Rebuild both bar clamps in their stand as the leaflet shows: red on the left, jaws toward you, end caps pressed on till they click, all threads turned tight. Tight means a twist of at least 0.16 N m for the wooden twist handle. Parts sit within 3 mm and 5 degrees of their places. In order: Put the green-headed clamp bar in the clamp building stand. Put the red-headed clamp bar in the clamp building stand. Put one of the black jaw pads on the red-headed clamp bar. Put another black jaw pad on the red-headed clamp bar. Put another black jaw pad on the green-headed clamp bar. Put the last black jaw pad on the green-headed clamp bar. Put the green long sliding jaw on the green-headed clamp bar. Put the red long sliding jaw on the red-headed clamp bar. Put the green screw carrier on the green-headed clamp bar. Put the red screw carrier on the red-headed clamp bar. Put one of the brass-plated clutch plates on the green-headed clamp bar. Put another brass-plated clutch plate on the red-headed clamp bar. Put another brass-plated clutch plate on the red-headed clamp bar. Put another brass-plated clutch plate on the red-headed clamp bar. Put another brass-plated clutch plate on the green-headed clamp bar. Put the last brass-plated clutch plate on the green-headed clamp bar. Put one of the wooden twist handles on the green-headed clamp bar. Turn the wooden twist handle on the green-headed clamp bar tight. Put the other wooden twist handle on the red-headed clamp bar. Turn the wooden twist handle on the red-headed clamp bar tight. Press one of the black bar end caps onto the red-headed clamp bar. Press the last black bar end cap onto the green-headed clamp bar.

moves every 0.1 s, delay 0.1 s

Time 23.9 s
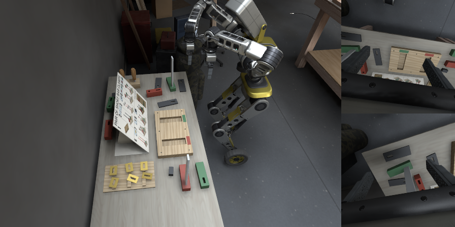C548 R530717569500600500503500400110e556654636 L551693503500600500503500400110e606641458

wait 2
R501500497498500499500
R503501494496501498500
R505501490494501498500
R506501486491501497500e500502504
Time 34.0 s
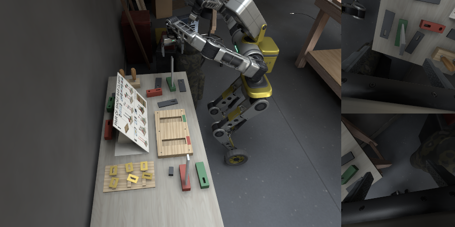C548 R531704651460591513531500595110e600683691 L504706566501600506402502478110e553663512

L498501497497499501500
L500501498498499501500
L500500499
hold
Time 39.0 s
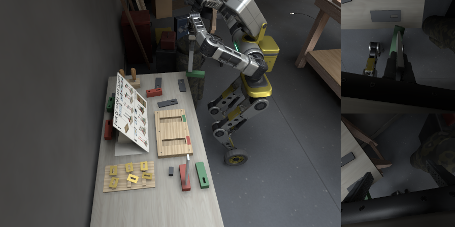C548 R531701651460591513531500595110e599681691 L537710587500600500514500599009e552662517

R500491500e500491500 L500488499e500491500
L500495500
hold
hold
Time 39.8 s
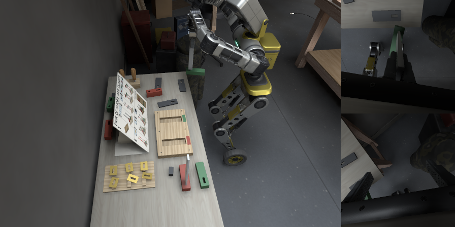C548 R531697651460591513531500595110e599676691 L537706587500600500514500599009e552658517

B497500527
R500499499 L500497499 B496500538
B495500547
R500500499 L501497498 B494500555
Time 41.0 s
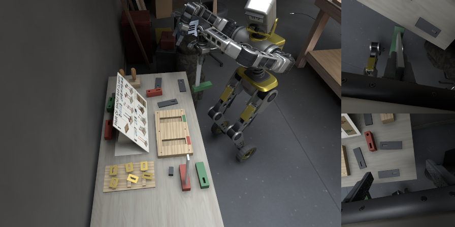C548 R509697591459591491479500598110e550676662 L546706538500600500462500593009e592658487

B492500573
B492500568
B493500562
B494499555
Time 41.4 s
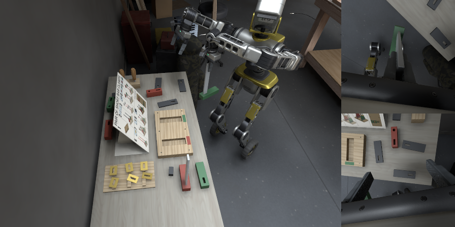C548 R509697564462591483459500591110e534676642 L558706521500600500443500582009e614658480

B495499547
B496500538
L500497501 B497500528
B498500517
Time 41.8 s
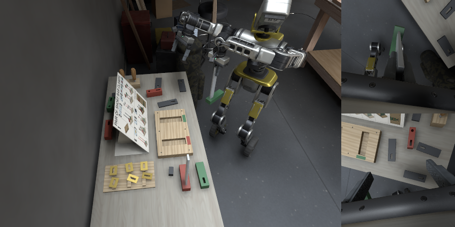C548 R513697548464591478447500585110e526676628 L566705512500600500433500574009e629658479

R500500502 L499498501 B499500507
B505500508
B516500520
B527501536
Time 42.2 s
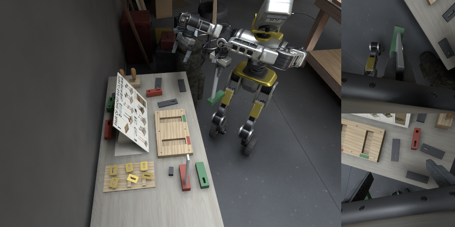C548 R513697544465591476444500583110e524676623 L567705510500600500430500572009e632658479

R499501496 B537502549
L501497498 B545503560
B550503568
B553503572
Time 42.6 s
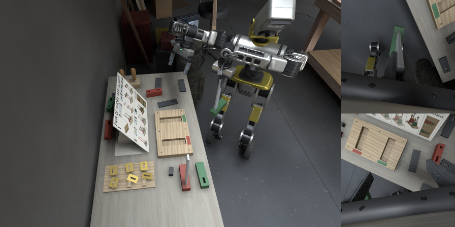C548 R510697509469591471432500573110e510676594 L569705483500600500420500560009e637658465

B554503573
R501499500 B552504570
B548504565
B541503556
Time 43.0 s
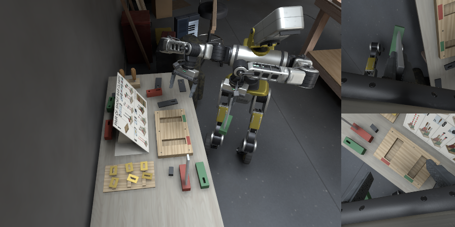C548 R514697461476591466418500557110e496676544 L577706449500600500409500541009e648658446

B533501545
L500497503 B523500532
R499500503 B512500517
R499499504 L499497503 B504500503
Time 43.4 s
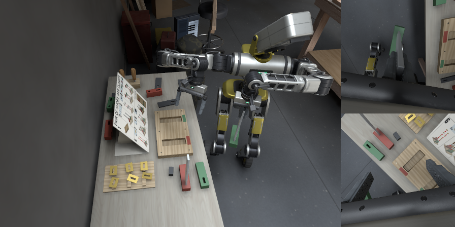C548 R522697435481591463411500546110e493676511 L586706431500600500405500530009e657658436

B502500492
B505500483
R500501499 B509500474
B512500466
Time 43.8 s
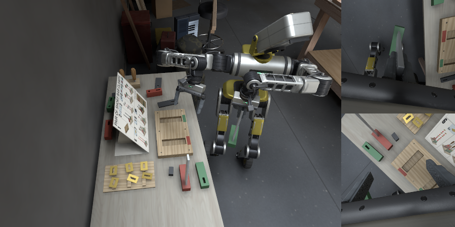C548 R519697438479591463413500549110e493676511 L583706431500600500406500533009e655658433

R499500501 B514499458
B517499451
L499497501 B519499444
B521499438
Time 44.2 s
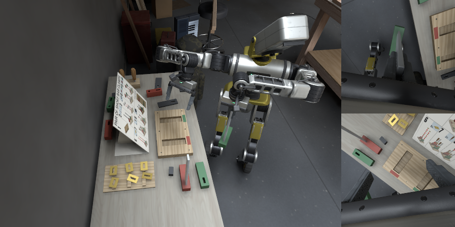C548 R507697446475591466420500560110e491676522 L570706431500600500411500545009e643658424

R500500501 B522499433
B524499428
B525498424
B526498421
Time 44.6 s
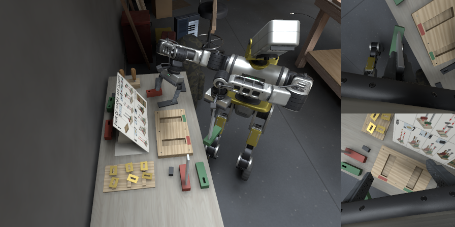C548 R492697462468591472434500575110e492677539 L550705434500600500422500563009e621658413

B527498419
B528498418
B527498418
B527498419
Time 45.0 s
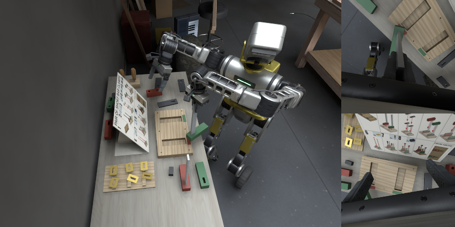C548 R478697485462591481455500589110e498677559 L528705443500600500440500580009e592658405

B526498420
B525498423
B524498427
B523498432
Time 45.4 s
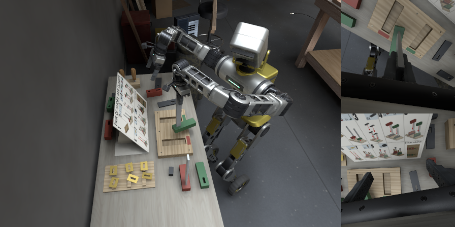C548 R471697509459591490477500597110e508677577 L510706457500600500460500592009e563658405

B521499437
B519499443
B516499450
B514500458
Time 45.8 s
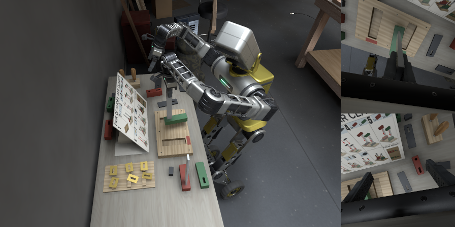C548 R470697529458591498495500600110e519677589 L498705471500600500478500598009e539658410

B511500466
R500499499 B509500474
R500500499 L501497499 B506500482
R500500499 B503500491
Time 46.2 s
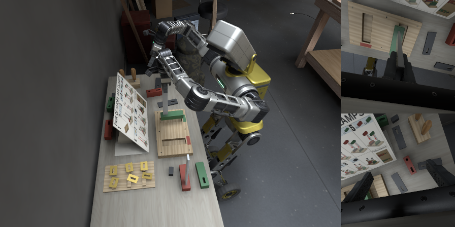C548 R470697539458591502505500600110e526676595 L493705479500600500488500599009e527658415

hold
hold
hold
hold
L499502506
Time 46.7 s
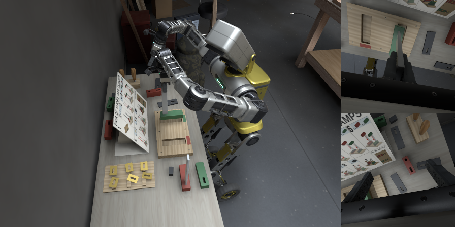C548 R471697540458591503506500600110e527676595 L493705479500600500488500599009e525658415

L498507511500501499500
L498512509
L499513504500501499500
L500507501
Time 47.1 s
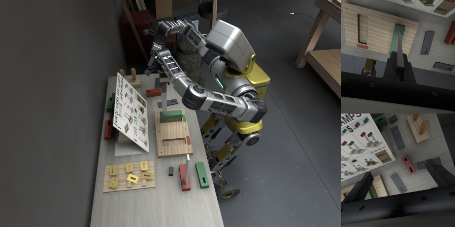C548 R470697540458591503506500600110e527676595 L492709482500600500489500599009e524660418

hold
L501497500
hold
hold
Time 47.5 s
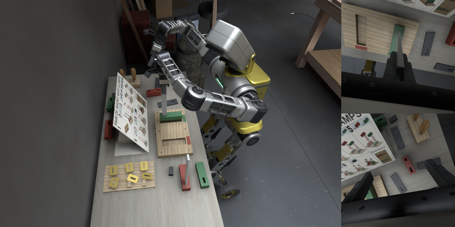C548 R471697540458591503506500600110e527676595 L492712482500600500490500599009e524662418

hold
L502497500
hold
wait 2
L501501500500500500500
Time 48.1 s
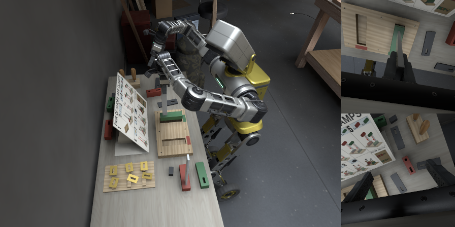C548 R471697540458591503506500600110e527676595 L492712482500600500490500599009e524662418

L501504500
L501506500500500500500
L501505501
L501504501
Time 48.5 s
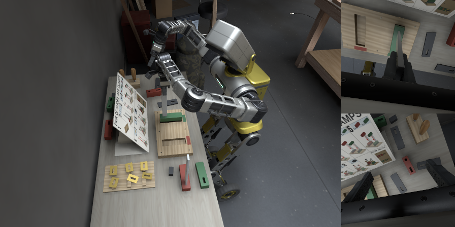C548 R470697540458591503506500600110e527676595 L492714482499600500490500599009e523663417

L501503500
L500504500
L500504500
L501505500
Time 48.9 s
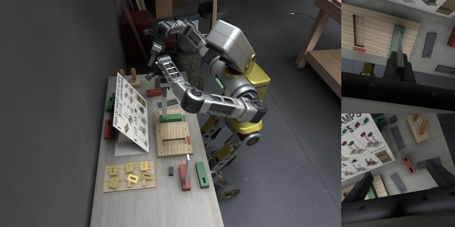C548 R471697540458591503506500600110e527676595 L492717483499600500490500599009e523664417

L501505500e500500500
L501504500
L501503500
hold
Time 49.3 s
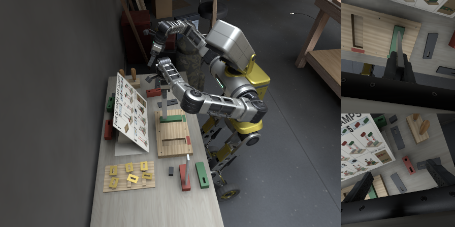C548 R471697540458591503506500600110e527676595 L492720483499600500490500599009e523665417

hold
L501499500
hold
L501502500500500501531
hold
L500501500500500500500
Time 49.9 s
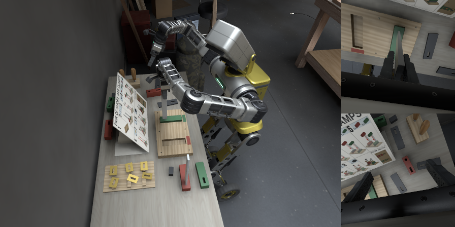C548 R471697540458591503506500600110e527676595 L493721483499600500490500600033e523665417

hold
L500499500
L500492500
L500483500
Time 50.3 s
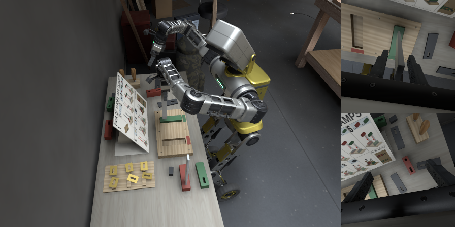C548 R471697540458591503506500600110e527676595 L492720483499600500490500599040e523665417

L500472500
L501465498
L502464491500497500500e508481496
L504467482500494500500e510481487
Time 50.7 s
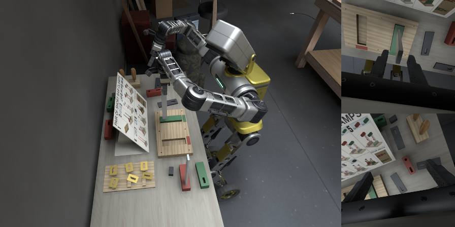C548 R471697540458591503506500600110e527676595 L493708482499600500490500599040e524661418

L508475468500490500500e511485472
L511483456500486500500e514490459
L513490450500482499500e517493454
L513493449500480499500e520496455
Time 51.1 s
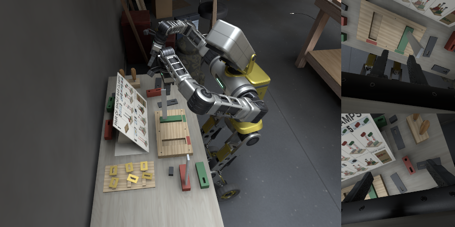C548 R471697540458591502506500600110e527676596 L496698467498600500472499596040e529654406

L513495449500478499500e523498456
L514497448499476500500e526499458
L514498448499474500500e528500460
L513499449500474499500e530502463
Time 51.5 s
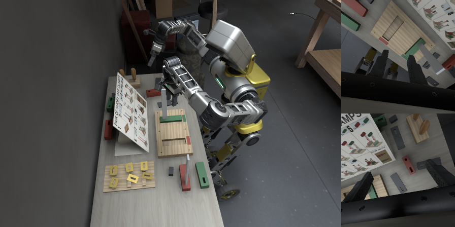C548 R471697540458591502506500600110e527676596 L502696444498600500441499581040e539653387

L513500449500474499500
L513501449500473499500
L513501449500473500500
L513502449499474500500e535508473
